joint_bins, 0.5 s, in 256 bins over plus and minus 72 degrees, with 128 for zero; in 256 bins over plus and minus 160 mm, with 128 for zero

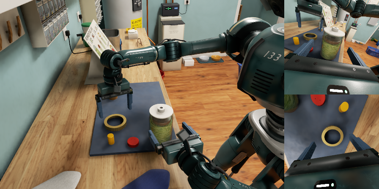R joints 80 8 -67 54 -110 98 -75, 595 -65 88, 2 5 -100, 90 44 4, 110. L joints 3 16 1 117 -88 74 -57, 412 90 109, 27 -96 -9, -96 -27 1, 110. Torso joints 431. Base. Camera 510 609 578, -3 -85 -53, -100 5 -2

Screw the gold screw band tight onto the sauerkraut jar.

128 124 125 117 127 126 117 255 128 128 128 128 128 128 128 255 128 128 128 128
